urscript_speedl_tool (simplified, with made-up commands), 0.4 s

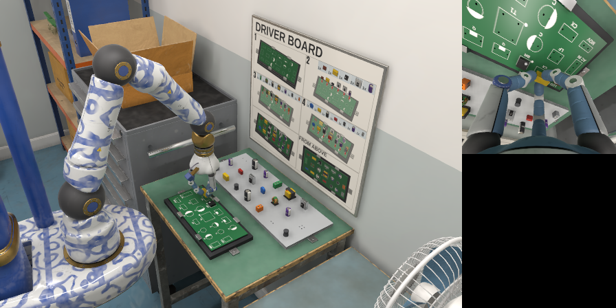R -84 834 1063, 0 100 1, -55 -1 84, 12, tips 0 -13 146, 12 7 146, -12 7 146. Base. Camera 879, 0 55 84, 100 1 0

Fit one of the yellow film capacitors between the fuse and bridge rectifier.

speedl(in_tool([0.001, 0.000, 0.005, 0.00, 0.00, 0.01]), a=5)
rq_move(255)
set_thumb([0.000, 0.000, 0.000])
set_index([0.000, 0.000, 0.000])
set_middle([0.000, 0.000, 0.000])
set_base([0.000, 0.000, 0.000])
